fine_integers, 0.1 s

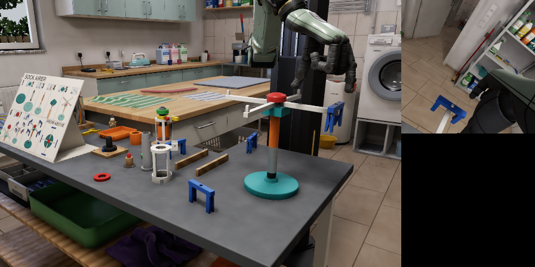R 292 536 303, -1 2 -100, -41 91 2, 70, tips 19 -5 149, 19 115 150, 8 53 90, -13 48 79. Base. Camera 854 1073 402, -41 -86 -28, -90 43 0
29196,53647,30335,6577,-30697,-349,7011,1923,-532,14878,1945,11485,14972,822,5294,9011,-1335,4820,7932,0,0,0

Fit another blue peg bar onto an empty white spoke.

34002,51605,30700,6165,-30779,-355,7062,1920,-608,14896,1937,11466,14972,769,5242,9081,-1337,4819,7943,-2,0,0
